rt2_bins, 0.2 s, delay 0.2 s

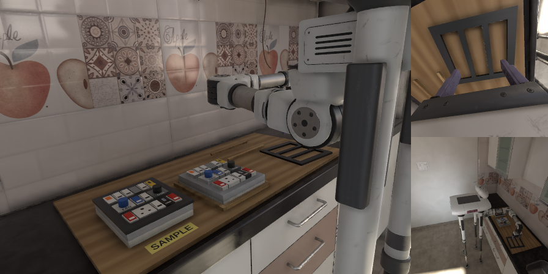R 545 -437 918, 0 1 -100, -99 13 1, 90. Base. Camera 7 514 1219, 72 -64 -27, -67 -74 -7

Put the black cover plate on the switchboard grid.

0 129 128 127 129 128 127 46 128 128 128
